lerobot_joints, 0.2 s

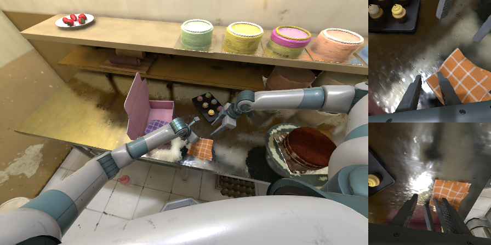R joints 72 62 -102 119 71 -50 -8, 497 -264 113, 13 32 -94, -93 38 0, 60. L joints 39 7 -73 92 -147 70 13, 521 -166 18, 22 -41 -88, -88 -47 0, 41. Torso joints 866. Base. Head -12 54. Camera 127 -17 761, 57 -12 -81, -20 -98 0
{"right_j1.pos": 71.8, "right_j2.pos": 62.3, "right_j3.pos": -102.0, "right_j4.pos": 118.8, "right_j5.pos": 70.7, "right_j6.pos": -50.2, "right_j7.pos": -8.0, "right_grip.pos": 47, "left_j1.pos": 38.7, "left_j2.pos": 6.9, "left_j3.pos": -72.9, "left_j4.pos": 92.1, "left_j5.pos": -147.0, "left_j6.pos": 69.7, "left_j7.pos": 12.6, "left_grip.pos": 32, "t1.pos": 866.0, "forward.pos": 0.0, "left.pos": 0.0, "turn_left.pos": 0.0, "pan.pos": -11.5, "tilt.pos": 54.3}

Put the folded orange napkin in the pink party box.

{"right_j1.pos": 71.8, "right_j2.pos": 62.3, "right_j3.pos": -102.0, "right_j4.pos": 118.8, "right_j5.pos": 70.7, "right_j6.pos": -50.2, "right_j7.pos": -8.0, "right_grip.pos": 47, "left_j1.pos": 38.6, "left_j2.pos": 6.7, "left_j3.pos": -73.0, "left_j4.pos": 92.0, "left_j5.pos": -147.1, "left_j6.pos": 69.7, "left_j7.pos": 12.7, "left_grip.pos": 26, "t1.pos": 865.9, "forward.pos": 0.0, "left.pos": 0.0, "turn_left.pos": 0.0, "pan.pos": -11.5, "tilt.pos": 54.3}
